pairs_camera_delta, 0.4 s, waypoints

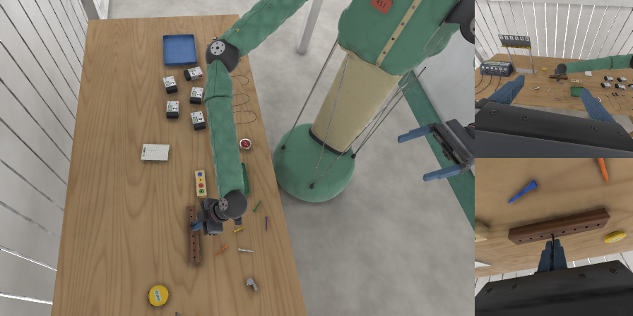R -145 235 1069, -64 46 61, 17 86 -47, 3. L 429 -4 748, -94 32 15, -16 -76 62, 110. Camera 1116, 6 -49 -87

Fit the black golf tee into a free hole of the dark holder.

R: position x=-1 y=+7 z=+13 grip=-3 | L: position x=+0 y=+0 z=+0 rotation rx=-0.1 ry=+0.0 rz=+0.0
